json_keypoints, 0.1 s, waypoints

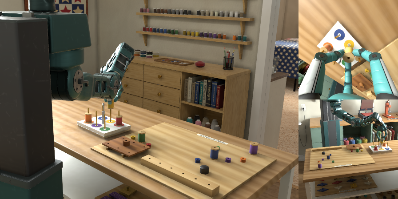R 665 196 973, 6 6 -100, -7 -100 -7, 25, tips 0 -20 152, 19 11 152, -17 10 152. Base. Camera -633 -582 1404, 88 39 -27, 42 -91 2
{"arm": {"points": [658.2, 188.9, 1092.1, 666.5, 218.6, 974.0, 663.3, 174.0, 971.1], "thumb": [0.0, -19.9, 151.8], "index": [19.1, 11.0, 151.9], "middle": [-17.5, 10.1, 152.0]}, "base": [0.0, 0.0, 0.000]}

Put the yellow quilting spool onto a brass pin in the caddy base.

{"arm": {"points": [658.3, 188.4, 1088.5, 666.4, 211.8, 970.1, 663.8, 181.0, 967.9], "thumb": [0.0, -10.6, 147.2], "index": [4.2, 5.1, 145.0], "middle": [-2.5, 5.1, 145.0]}, "base": [0.7, 0.0, 0.000]}
